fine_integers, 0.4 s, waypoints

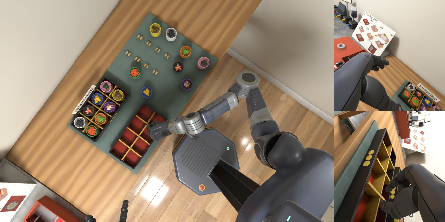R 484 -19 78, 61 -2 -79, 15 99 9, 11, tips 15 27 124, 15 63 127, 7 44 66, -10 42 58, -22 40 52. L 436 246 412, 66 -45 -60, -53 -84 4, 96, tips 15 12 123, 21 -106 124, 4 -106 125, -13 -107 122, -28 -104 102. Camera 450 -70 1060, 2 -5 -100, -82 -57 1
48415,-1863,7779,2194,24769,493,1143,1549,2697,12430,1533,6272,12672,661,4407,6615,-1011,4173,5814,-2167,3997,5240,43574,24629,41165,24846,-6917,12256,9600,1503,1197,12309,2111,-10565,12424,400,-10619,12530,-1256,-10691,12154,-2816,-10437,10222

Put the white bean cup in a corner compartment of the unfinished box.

51161,-8196,9500,5577,25691,1874,4065,1546,922,12458,1533,8473,12572,660,4328,7398,-1009,4030,6603,-2088,3893,5738,43554,24564,41184,24857,-6898,12257,9600,1501,1195,12310,2110,-10563,12425,400,-10616,12531,-1257,-10692,12153,-2816,-10435,10223
